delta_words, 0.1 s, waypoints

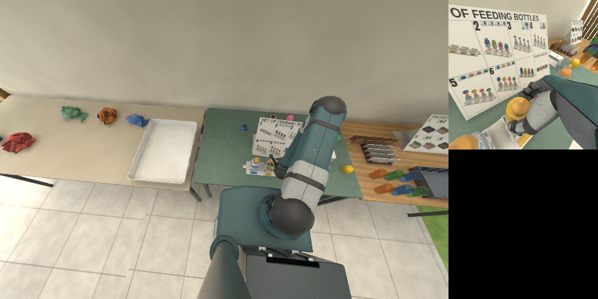R 319 908 384, -34 87 37, 90 18 39, 52, tips 15 14 125, 24 81 126, 6 82 126. Base. Camera 1037, 0 88 47, 100 0 0

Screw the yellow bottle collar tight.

R left 1 away 1 tipnear 7 ccw 11 tipright 5 open 7t499496500i500504500m500503500 B500500500
